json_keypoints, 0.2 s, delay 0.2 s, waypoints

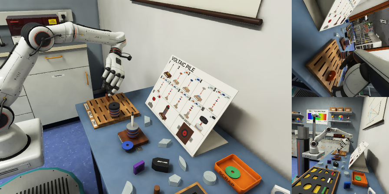R 543 74 79, -57 -3 -82, 4 -100 0, 45, tips 21 21 177, 22 112 178, 9 62 106, -14 57 94, -30 56 85. Camera 326 -806 576, 39 76 -52, 90 -45 2
{"arm": {"points": [611.6, 76.8, 177.3, 541.4, 106.0, 79.0, 544.1, 41.3, 79.2], "thumb": [21.3, 20.9, 176.6], "index": [21.7, 111.9, 178.2], "middle": [8.7, 61.9, 105.9], "ring": [-13.6, 56.8, 93.7], "little": [-29.8, 55.8, 84.7]}}

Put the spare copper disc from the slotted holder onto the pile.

{"arm": {"points": [612.1, 76.7, 160.5, 542.1, 102.3, 62.1, 544.4, 44.7, 62.3], "thumb": [21.3, 25.9, 176.6], "index": [21.6, 106.9, 178.2], "middle": [8.8, 62.0, 105.8], "ring": [-13.9, 56.9, 93.2], "little": [-29.5, 55.8, 84.8]}}
